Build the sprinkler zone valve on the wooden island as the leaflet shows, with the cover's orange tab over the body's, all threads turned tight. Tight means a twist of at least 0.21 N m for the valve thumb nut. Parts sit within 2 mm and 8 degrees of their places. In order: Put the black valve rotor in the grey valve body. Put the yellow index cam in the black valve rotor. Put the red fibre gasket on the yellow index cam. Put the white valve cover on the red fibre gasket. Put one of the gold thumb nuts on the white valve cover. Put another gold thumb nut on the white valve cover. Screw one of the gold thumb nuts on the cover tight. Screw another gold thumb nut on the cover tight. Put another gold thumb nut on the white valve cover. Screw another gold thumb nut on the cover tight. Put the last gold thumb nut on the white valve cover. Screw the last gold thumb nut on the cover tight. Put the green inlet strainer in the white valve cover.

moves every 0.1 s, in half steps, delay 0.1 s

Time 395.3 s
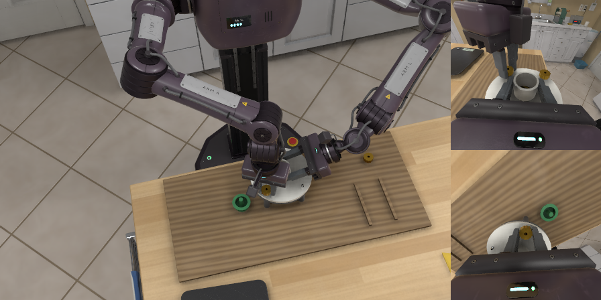C558 R502815418500600500408500540027e438721447 L511812432407534484483500599050e612745498

R494500503500616500500e504504499
R494500503500616500500e506504499
R495500505502618500500e506502499
R495500505502618500500e504504499
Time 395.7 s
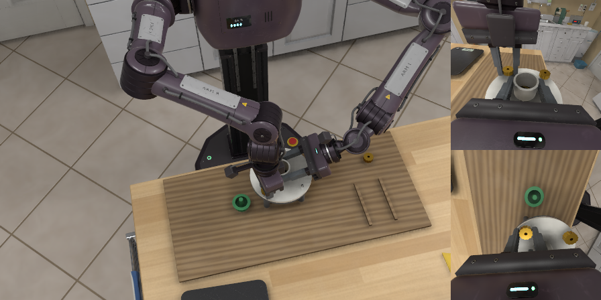C558 R502815418500600500474500597027e438721447 L510812432407534484483500599050e612745498

R495500505502616500500e506504499
R497500505502616500500e506504499
R497500505502616500500e506504499
R497500505502608500510
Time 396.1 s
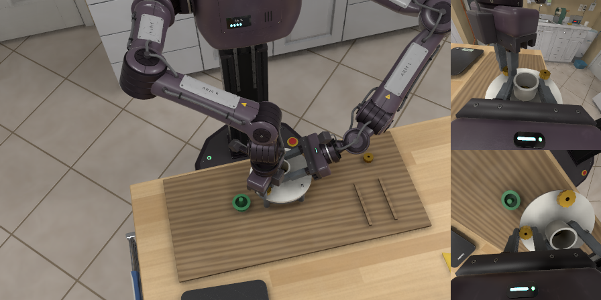C558 R502815418500600500569500573027e438721447 L510812432407534484483500599050e612745498

R497500507502566500506
hold
hold
hold
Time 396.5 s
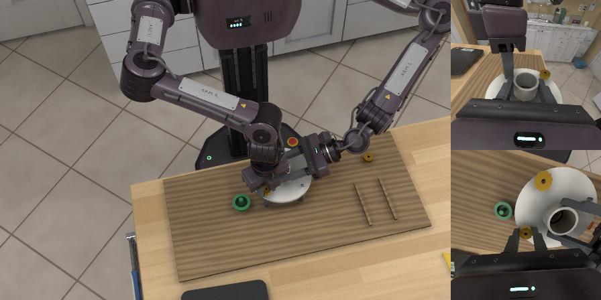C558 R502816419500600500587500550033e437723446 L510812432407534484483500599050e612745498

R498498502
hold
hold
hold
R498498502500452500500e510484503
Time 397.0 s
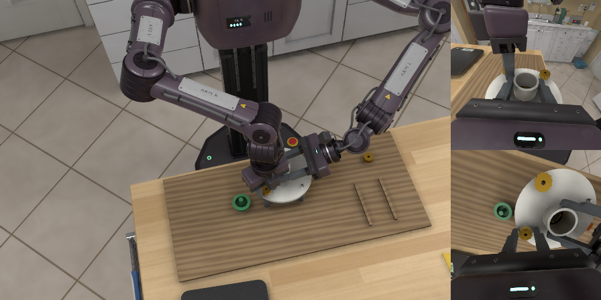C558 R502816419500600500586500550033e437723446 L510812432407534484483500599050e612745498

R498498502500402500500
R498498502498384500500e517472506
R498500502500384498500
R498498502500384498500e517470508
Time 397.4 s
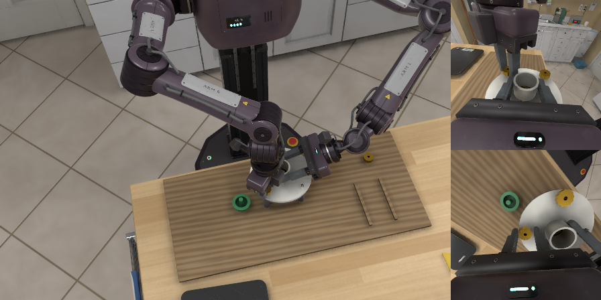C558 R502816419500600500543500590033e439718447 L510812432407534484483500599050e612745498

R498498502498384500500
R498498500498384500500
R498498500500384500500e522472511
R496498503500384500500
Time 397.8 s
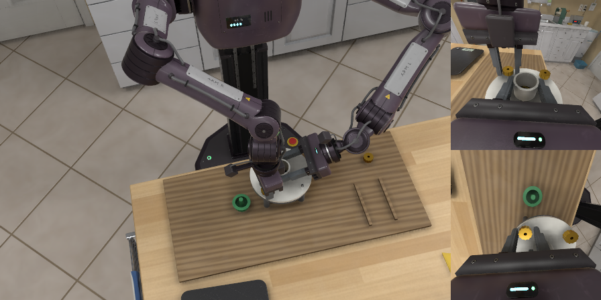C558 R502816419500600500456500590033e442711449 L510812432407534484483500599050e612745498

R496498503500384500500e513486506
R498498502500386498500e504498501
R498500502500386498500e502506498
R498498500498384500500e504504499
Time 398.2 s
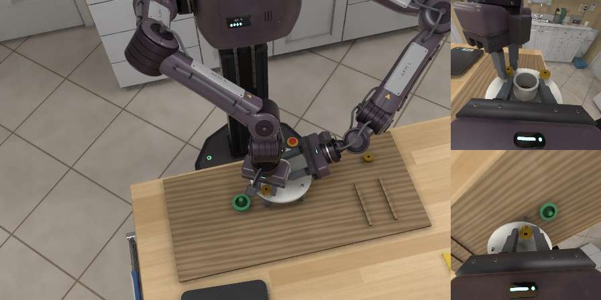C558 R502816419500600500403500522033e445707451 L510812432407534484483500599050e612745498

R498498500498384500500e508500501
R498498502500384500500e504502499
R498498502500384500500e504502499
R498500502500384498500e504502499
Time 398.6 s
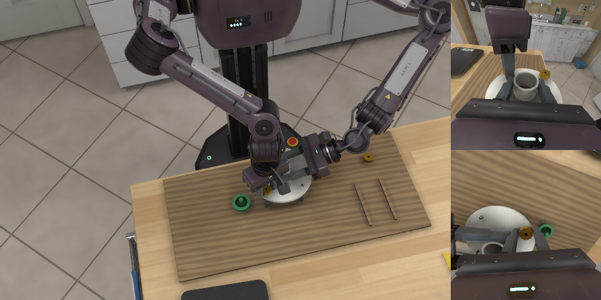C558 R502815418500600500429499429033e445707451 L510812432407534484483500599050e612745498

R498500502500384500500e504502499
R496498503500384500500e502506498
R498498502500384500500e502506498
R498498502500384500500e506504499
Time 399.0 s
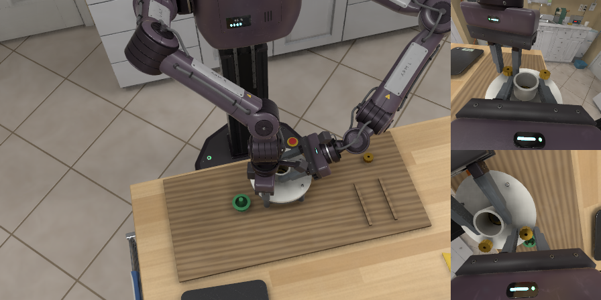C558 R502816418500600500512500401033e445707451 L510812432407534484483500599050e612745498

R498498502500384500500e506500501
R498498502500384500500
R498500502500392500500
R496500503500434500500
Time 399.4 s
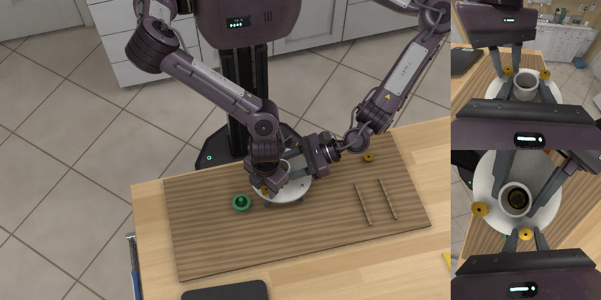C558 R502816418500600500578500438033e446705452 L510812432407534484483500599050e612745498

hold
R498498502500498498500
hold
R498498500500500500467
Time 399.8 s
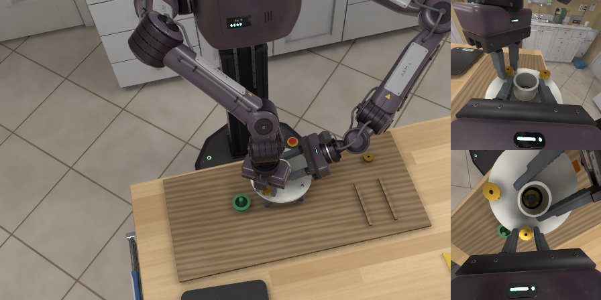C558 R502816418500600500593500463033e447703453 L510812432407534484483500599050e612745498

hold
hold
hold
hold
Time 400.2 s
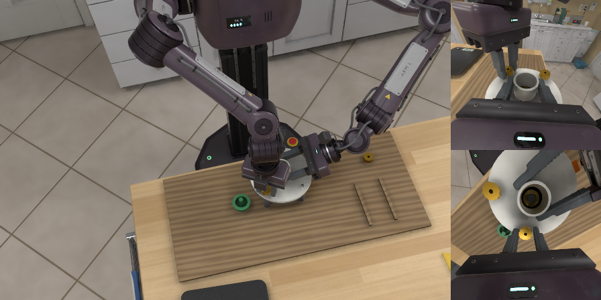C558 R502816418500600500593500463028e448703453 L510812432407534484483500599050e612745498

hold
R499498504500508500500
R499498504500550500500
R499500504500594500500e477542479
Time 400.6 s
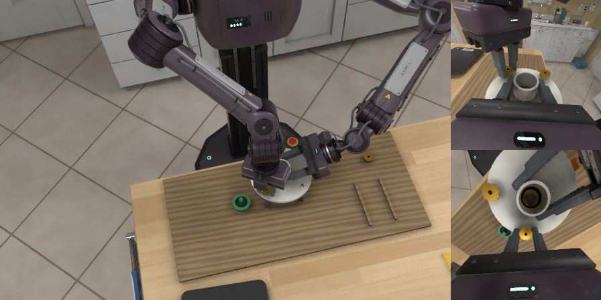C558 R502816418500600500586500449027e447704452 L511812432407534484483500599050e612745498

R498498502500614500500
R498498502500616500500
R498500502500616500500
R498500502500616498500
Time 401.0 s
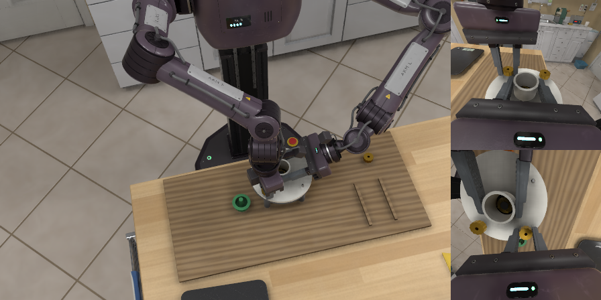C558 R502816418499600500515500401027e442713448 L511812432407534484483500598050e612745498

R498500502500616498500
R498500502500616500500e493530493
R498500502500616500500
R498500502500616498500e495526495
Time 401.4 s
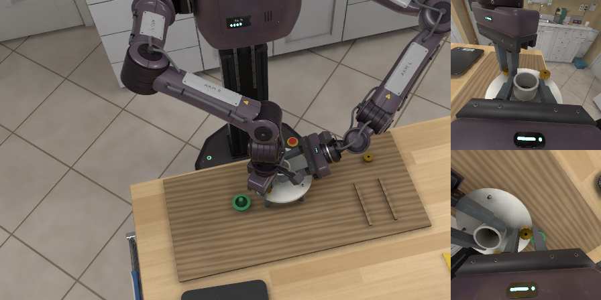C558 R502816418499600500440499420027e439718447 L511812432407534484483500598050e612745498

R496500503500616500500
R496500503500616500500e502510498
R496500503500616500500e502502500
R496500503500616500500e506496501
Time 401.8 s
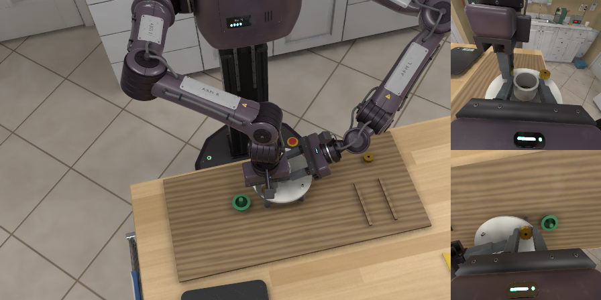C558 R502816418500600500400500497027e438722446 L511812432407534484483500599050e612745498

R498500502500616500500e506496501
R496500503500616500500e504502499
R496500503500616498500e504502499
R496500503500616500500e504504499
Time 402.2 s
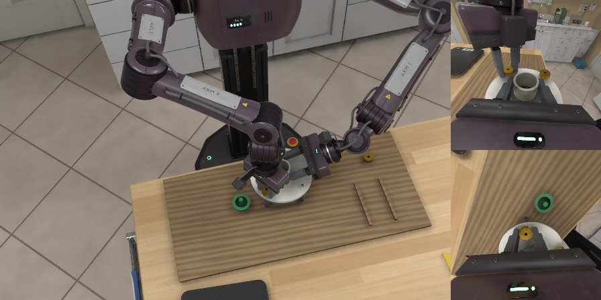C558 R502816418500600500444500583027e438721446 L511812432407534484483500599050e612745498

R496500503500616500500e504504499
R496500503500616500500e504504499
R496500503500616500500e504502499
R496500503500616500500e502502500
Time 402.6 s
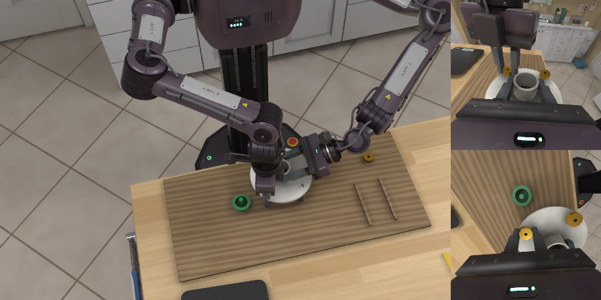C558 R502816418500600500530500595027e438721446 L511812432407534484483500599050e612745498

R496500503500616500500e504504499
R496500503500608500510e504506499
R496500503500566500506
R496500503500522498500
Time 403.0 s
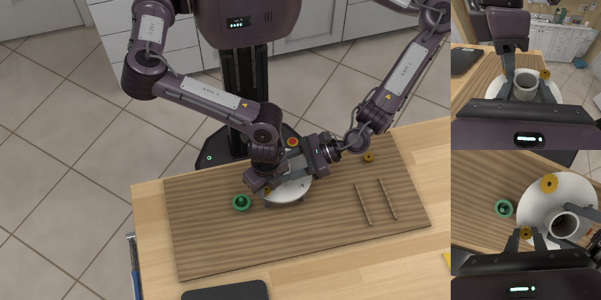C558 R502816418500600500585500553027e438722446 L511812432407534484483500599050e612745498

hold
hold
hold
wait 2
R498498502500450500500
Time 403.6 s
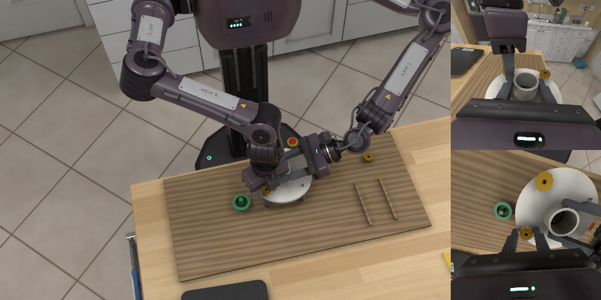C558 R502816418500600500587500550033e437722446 L511812432407534484483500599050e612745498

R498498502500400500500e519472505
R498498502500386500500
R498498502500384500500
R499498504498384500500
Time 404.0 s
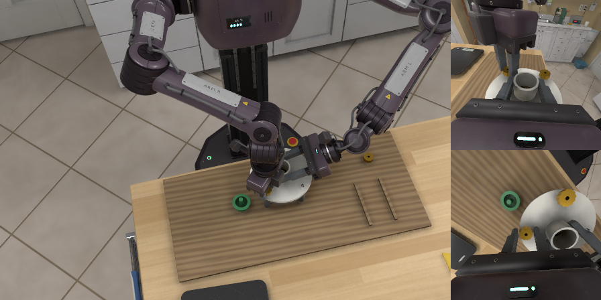C558 R502816418500600501533500594033e440716448 L511812432407534484483500599050e612745498

R496498503498384500500e520470509
R496498503500384500500
R498498502500384500500
R498498502500384498500
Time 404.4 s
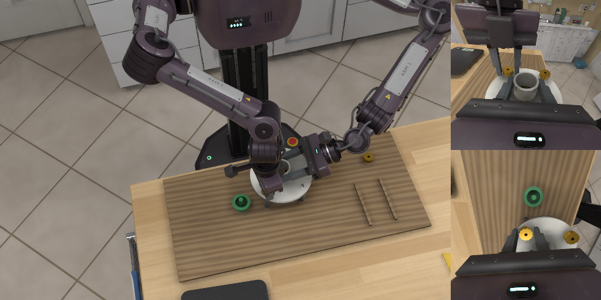C558 R502816418499600500456500590033e443711449 L511812432407534484483500599050e612745498

R496498503500384498500e513486506
R496498503498384500500e506496501
R498498502498386500500e504506497
R498498502500384500500e504506497
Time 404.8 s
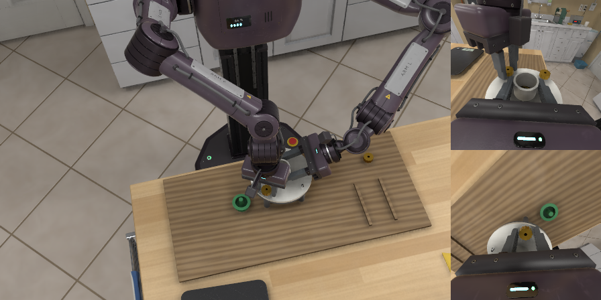C558 R502816418500600500402500522033e445707451 L511812432407534484483500599050e612745498

R496500503500384500500e506500501
R496500503500384498500e506500501
R498498502500384498500e502506498
R498496502500384500500e504506497
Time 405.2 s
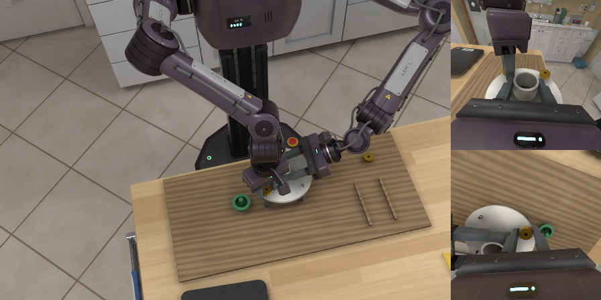C558 R502816418500600500422500437033e445707451 L511812432407534484483500599050e612745498

R498498502500386500500e506504499
R498498502500384500500e506502499
R496498503500384500500e504502499
R496500503500384498500e502506498
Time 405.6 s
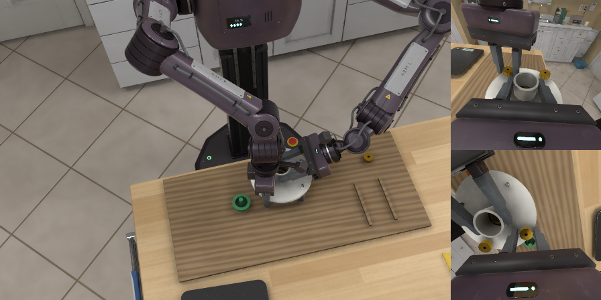C558 R502816418500600500512500401033e445707451 L511812432407534484483500599050e612745498

R498500502500384498500e506500501
R498498502498384500500
R498498502498392500500
R496498503500434500500
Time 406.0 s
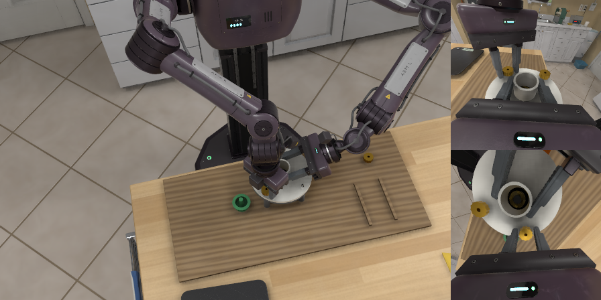C558 R502816418500600500584500446033e448703453 L511812432407534484483500599050e612745498

hold
R496498503500498500500
hold
R498498502500500500467
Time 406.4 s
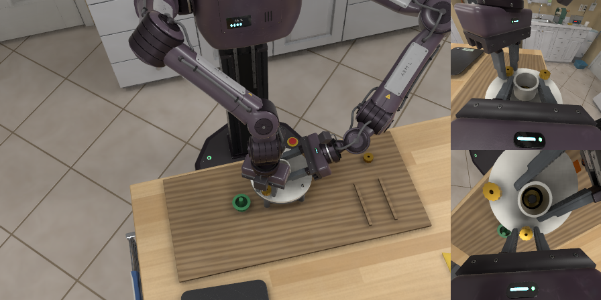C558 R502816418500600500593500464033e448703453 L511812432407534484483500599050e612745498

hold
hold
hold
hold
hold
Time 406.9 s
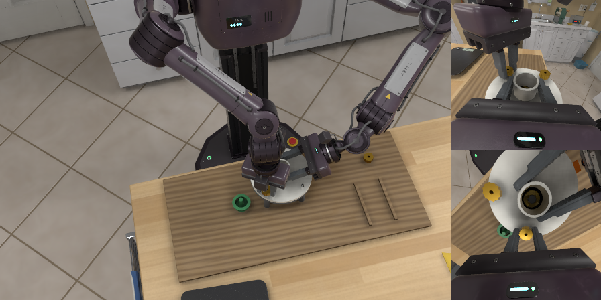C558 R502816418500600500593500464027e448703453 L511812432407534484483500599050e612745498

R496500503500508500500
R498500502500550500500
R498500502500594500500e474546477
R498500502500612498500
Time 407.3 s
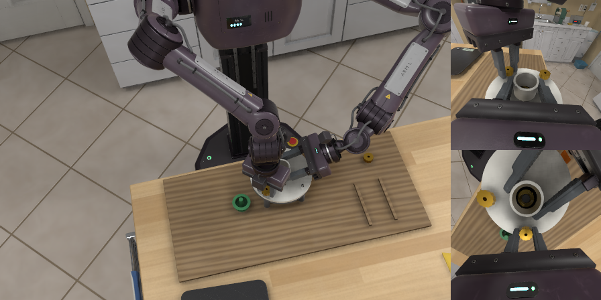C558 R502816418499600500580500440027e447704452 L511812432407534484483500599050e612745498

R496500501500616498500
R496500503500616500500
R496500503500616500500
R498500502500616500500
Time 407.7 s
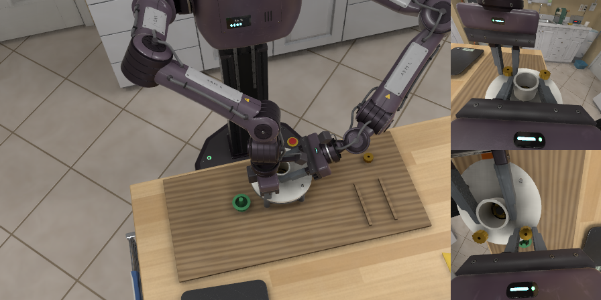C558 R502816418500600500492500400025e440715448 L511812432407534484483500598050e612745498

R498500502500616500500e499524494
R498500502500616500500
R498500502500616500500
R498500502500616500500e495528495
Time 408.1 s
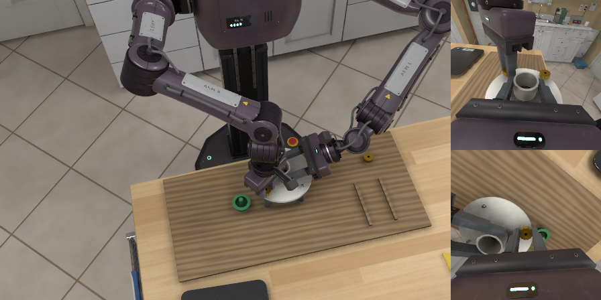C558 R502816418500600500424500435025e439719447 L511812432407534484483500598050e612745498

R498500502500616500500e502512498
R498500502500616500500e504502499
R498500502500616500500e506496501
R498500502500616500500e502504500
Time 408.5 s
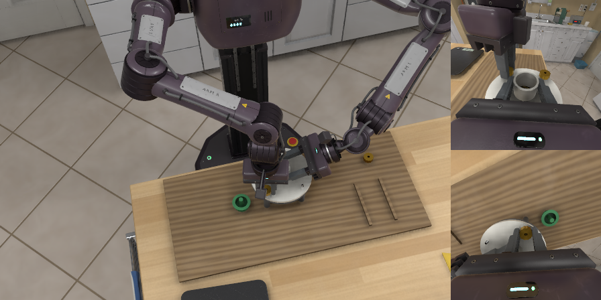C558 R502816418499600500402500519025e438722446 L511812432407534484483500598050e612745498

R498500502500616498500e504502499
R498500502500616498500e504502499
R498500502500616500500e504504499
R498500502500616500500e504504499
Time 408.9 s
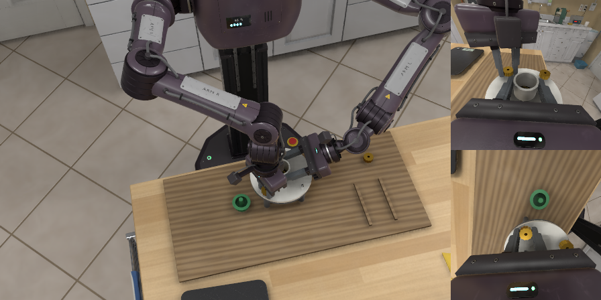C558 R502816418499600500454500589025e438722446 L511812432407534484483500598050e612745498

R498500502500616498500e502504500
R498500502500616498500e502502500
R498500502500616500500e504504499
R498500502500616500500e504502499
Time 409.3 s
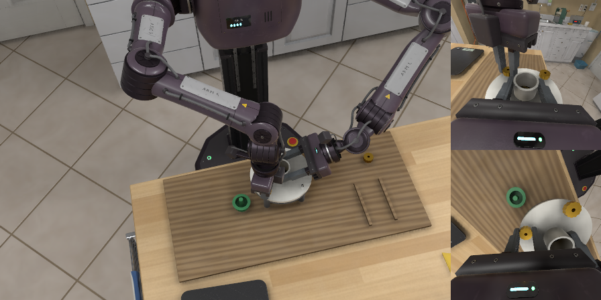C558 R502816418500600500550500586025e438722446 L511812432407534484483500598050e612745498

R498500502500608500510
R498500502500566500508e500512498
R498500502500522500500
hold
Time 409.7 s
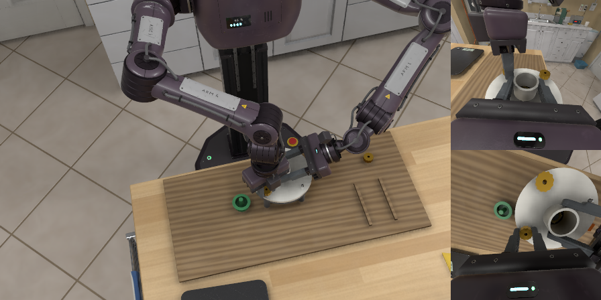C558 R502816418500600500587500550025e438723446 L511812432407534484483500598050e612745498

hold
hold
R496498503
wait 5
R496498503
hold
hold
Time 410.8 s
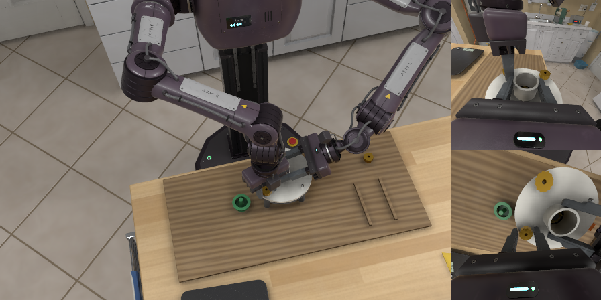C558 R502816418499600500587500550033e438723446 L511812432407534484483500598050e612745498

hold
R496498503500450498500
R496498503500400498500e511476504
R498500502500386500500
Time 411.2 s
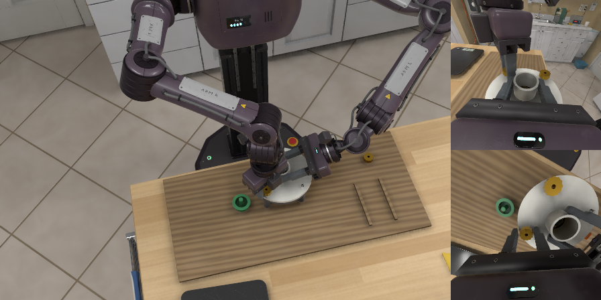C558 R502816418500600500570500571033e437722446 L511812432407534484483500598050e612745498

R500498502500386500500
R498498502500384500500e517470508
R496500503498384500500
R498498502498384498500
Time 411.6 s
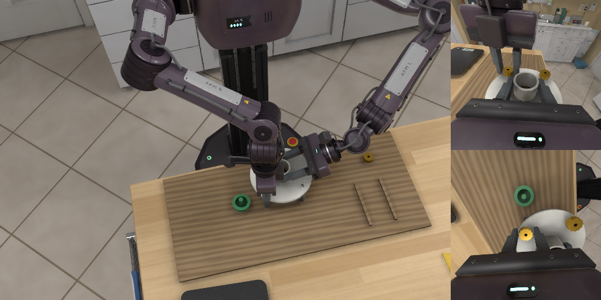C558 R502816418500600500488500599033e440715448 L511812432407534484483500598050e612745498

R498498502500384500500e522470511
R496498503500384500500
R496498503500384500500e515484506
R498498502500386498500e508498501
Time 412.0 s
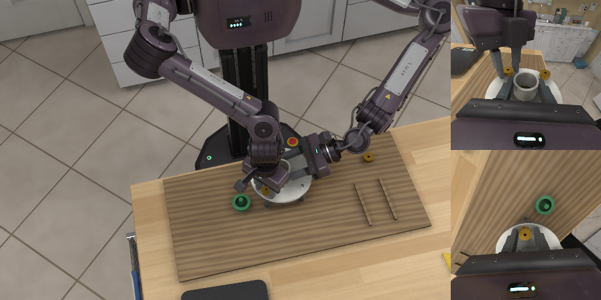C558 R502816418500600500415500553033e444708450 L511812432407534484483500598050e612745498

R498500502500386498500e504502499
R496500503498384500500e504502499
R496498503498384500500e504504499
R498498502500384500500e502506498
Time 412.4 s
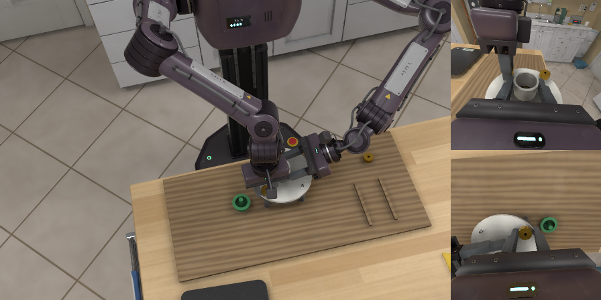C558 R502816418500600500406499467033e445707451 L511812432407534484483500598050e612745498

R498498502500384500500e504502499
R498498500500384498500e506500501
R498498502500384498500e504502499
R498498502500384500500e502506498
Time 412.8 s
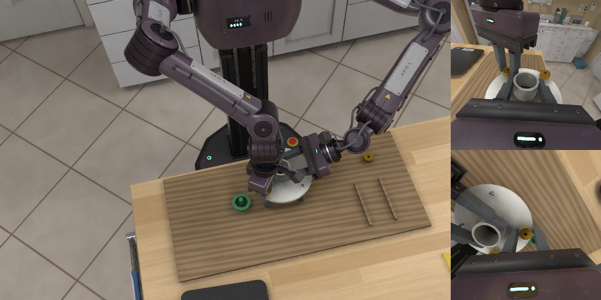C558 R502816418500600500467500405033e445707451 L511812432407534484483500598050e612745498

R496500503500384500500e506504499
R496500503500384500500e506504499
R498498502500384500500e504504499
R498498502500384500500
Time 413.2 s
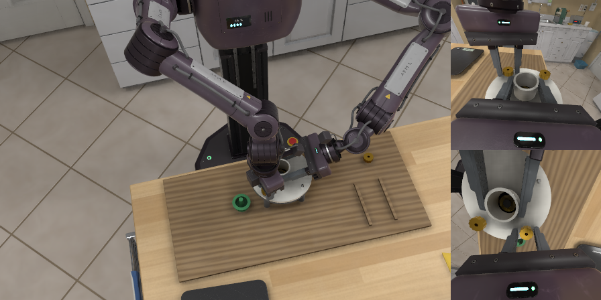C558 R502816418500600500553500415033e445707451 L511812432407534484483500598050e612745498

R498498502500392498500
R498498502500434498500
hold
R496498503500498500500
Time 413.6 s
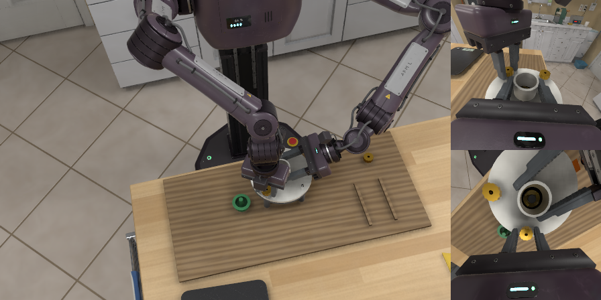C558 R502816418500600500593500463033e447704452 L511812432407534484483500598050e612745498

hold
R498500502498500500467
hold
hold
R496498503
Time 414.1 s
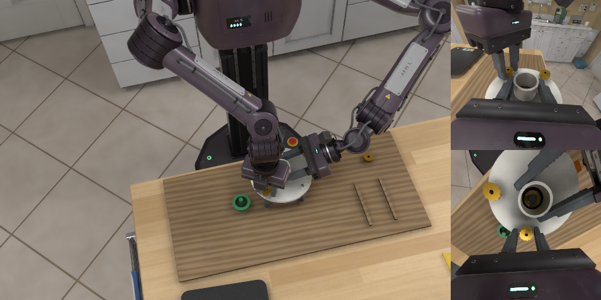C558 R502816418500600500593500464027e447704453 L510812432407534484483500599050e612745498

hold
hold
R496498503500508500500
R496498503500550500500
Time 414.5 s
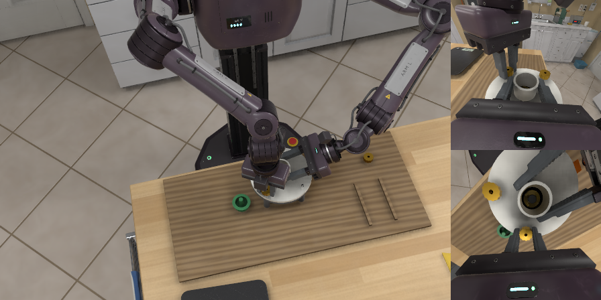C558 R502816418500600500593500463025e447704453 L510812432407534484483500599050e612745498

R496498503502594500500
R496498501502614500500e474552477
R496498501500616500500
R496498503500616500500
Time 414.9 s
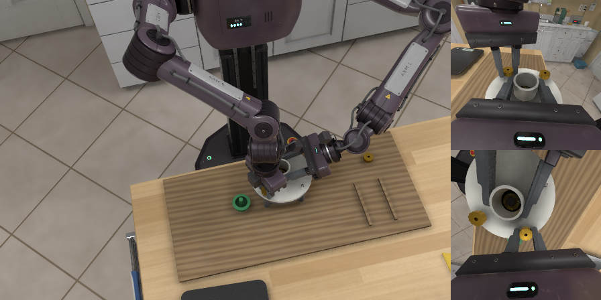C558 R502816418500600500546500411025e443710450 L510812432407534484483500599050e612745498

R496498503500616500500
R496498503502616500500
R496498503502616500500e495524495
R496498503500616500500
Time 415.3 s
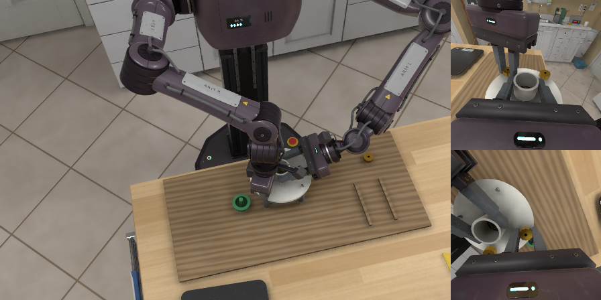C558 R502816418500600500459500409025e439718447 L510812432407534484483500599050e612745498

R496498503500616500500
R496498503502616500500e499520496
R497498505502616500500e506502499
R497498505500616500500e504502499
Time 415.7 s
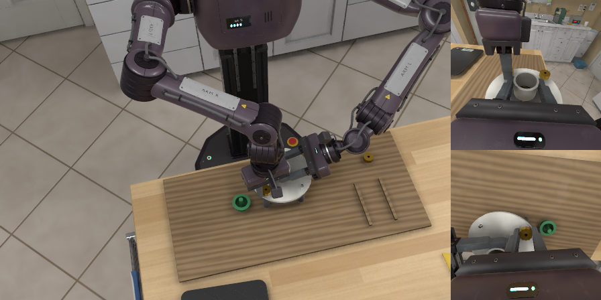C558 R502816418500600500403500475025e438722446 L510812432407534484483500599050e612745498

R499498504500614500500e504502499
R499498504500614500500e508496501
R499498504500616500500e504502499
R498498502502616500500e504504499
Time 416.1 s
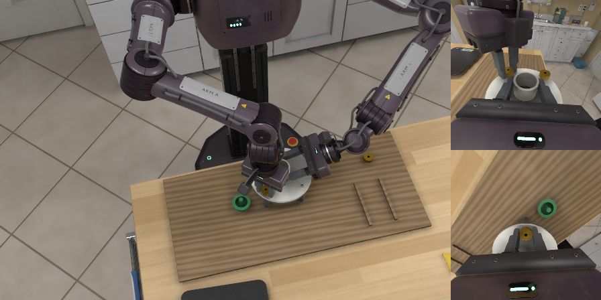C558 R502816418500600500420500560025e438722446 L510812432407534484483500599050e612745498

R498498502502616500500e502504500
R498498502500616500500e508498501
R498498502500616500500e504502499
R498498502500616500500e504502499
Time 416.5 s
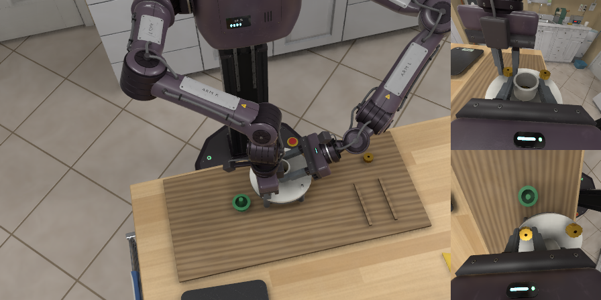C558 R502816418500600500497500600025e438722446 L510812432407534484483500599050e612745498

R498498502500616500500e504502499
R498498502500616500500e504504499
R498498502500608500510e508496501
R498498502500566500508
